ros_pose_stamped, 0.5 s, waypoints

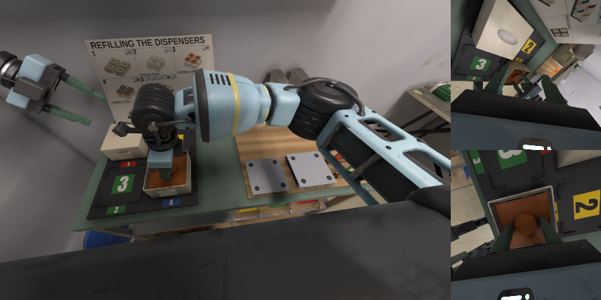R 413 128 918, -1 20 -98, 100 -1 -1, 56. L 544 293 1042, 0 -64 -77, 42 -70 58, 70. Base. Head -8 55. Camera 184 -10 1303, 57 -8 -82, -14 -99 0
right_pose: {position: {x: 0.4133, y: 0.1276, z: 0.9181}, orientation: {x: -0.706, y: -0.701, z: -0.070, w: 0.075}}
right_gripper: {position: 0.0562}
left_pose: {position: {x: 0.5436, y: 0.2926, z: 1.0419}, orientation: {x: 0.918, y: 0.201, z: -0.075, w: 0.334}}
left_gripper: {position: 0.0695}
base: {forward: 0.0000, left: 0.0000, turn_left: 0.000}
head: {pan: -0.138, tilt: 0.958}

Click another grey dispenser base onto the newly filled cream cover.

right_pose: {position: {x: 0.4123, y: 0.1174, z: 0.9396}, orientation: {x: -0.689, y: -0.717, z: -0.070, w: 0.075}}
right_gripper: {position: 0.0281}
left_pose: {position: {x: 0.5413, y: 0.2859, z: 1.0393}, orientation: {x: 0.918, y: 0.198, z: -0.074, w: 0.335}}
left_gripper: {position: 0.0295}
base: {forward: 0.0000, left: 0.0001, turn_left: 0.000}
